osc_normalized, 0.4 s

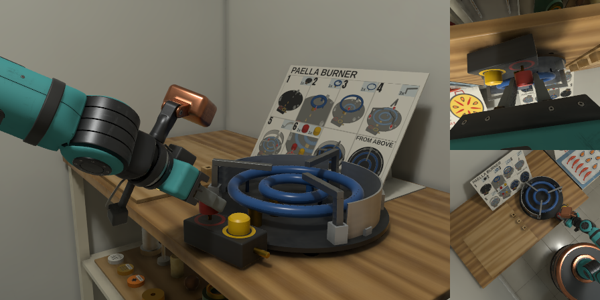R 574 71 79, 75 27 -60, -34 94 0, 33. Camera 349 -535 327, 37 89 -25, 92 -39 0

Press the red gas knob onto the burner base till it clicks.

[0.002, -0.002, -0.061, 0.000, 0.000, 0.000, 0.98]
